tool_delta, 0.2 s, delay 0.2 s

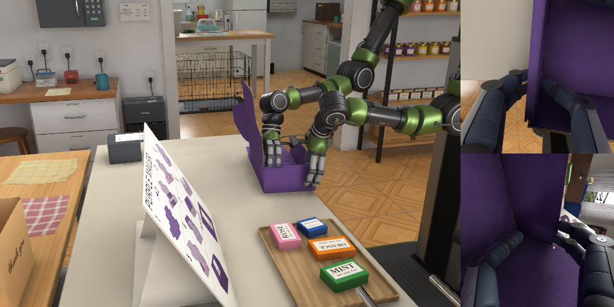R 117 484 1126, -5 43 -90, 12 -89 -44, 47, tips 0 -30 145, 12 36 147, -12 31 147. L 227 512 1112, -16 98 -13, -13 11 99, 5, tips 0 11 142, 12 -12 147, -12 -12 147. Base. Camera 545, 0 36 93, 100 1 0

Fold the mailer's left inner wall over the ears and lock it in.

R502490503503500501483t500499500i500462488m500485496 L499500504500499500495t500499500i500504498m500502500 B500500500
